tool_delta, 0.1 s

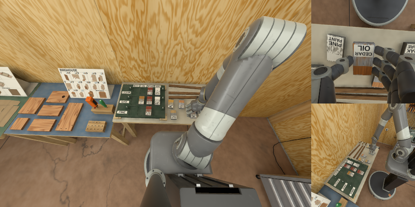R 319 802 375, 0 100 1, -100 0 2, 45, tips 0 -35 175, 30 33 178, 0 33 178, -30 33 178. Base. Camera 879, 0 87 50, 100 0 0

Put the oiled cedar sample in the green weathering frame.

R480536481500501500485t500515496i500491498m500492498r500491498 B500500500
